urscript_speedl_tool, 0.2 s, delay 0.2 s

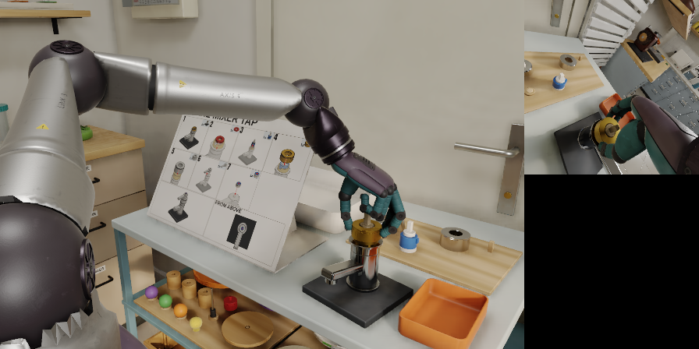R 177 332 694, -2 100 0, 96 2 -26, 43, tips 16 17 124, 24 74 125, 6 75 125, -9 40 59, -21 39 54. Base. Camera 462, 0 32 95, 100 1 0

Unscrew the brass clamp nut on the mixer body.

speedl(in_tool([-0.005, -0.001, 0.001, 0.00, -0.02, -1.49]), a=5)
rq_move(180)
set_thumb([-0.004, 0.008, -0.001])
set_index([0.000, 0.000, 0.000])
set_middle([0.000, 0.000, 0.000])
set_ring([-0.005, 0.004, -0.002])
set_little([-0.001, 0.004, -0.009])
set_base([0.000, 0.000, 0.00])
